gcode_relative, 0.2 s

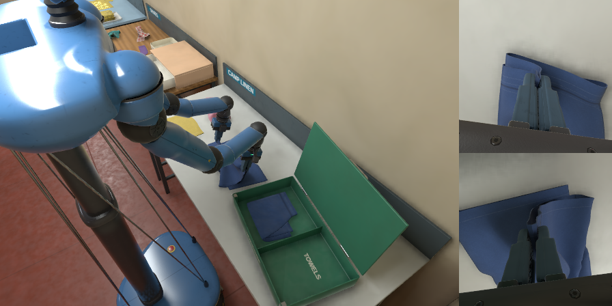R 504 -39 92, -26 8 -96, -92 30 27, 10. L 530 250 58, -26 8 -96, 92 -27 -27, 5. Base. Camera -37 -791 1111, 37 61 -70, 83 -56 -4

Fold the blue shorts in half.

T1 G91 G1 X10.0 Y-3.9 Z-11.8 A0.4 B1.6 C0.0 S5.6
T2 G91 G1 X5.6 Y-2.0 Z-4.9 A0.9 B1.6 C-0.4 S0.0
